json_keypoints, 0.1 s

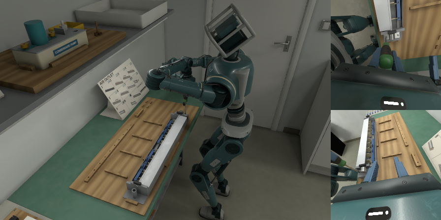R 440 -19 1016, 0 87 -50, 100 0 0, 44. L 268 37 1041, -1 2 -100, 92 -38 -1, 29. Base. Camera -116 1262 1828, 32 -75 -58, -93 -37 -3
{"right": {"points": [440.4, -123.1, 1076.0, 407.8, -19.0, 1016.5, 472.1, -18.9, 1016.2]}, "left": {"points": [268.7, 35.5, 1161.1, 290.1, 28.0, 1040.7, 245.1, 46.7, 1041.4]}, "base": [0.0, 0.0, 0.000]}

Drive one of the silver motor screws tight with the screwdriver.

{"right": {"points": [440.1, -123.2, 1075.7, 407.5, -19.1, 1016.2, 471.8, -19.0, 1016.0]}, "left": {"points": [269.9, 35.7, 1161.0, 278.5, 38.9, 1040.9, 258.6, 36.7, 1041.1]}, "base": [0.1, -0.2, 0.000]}
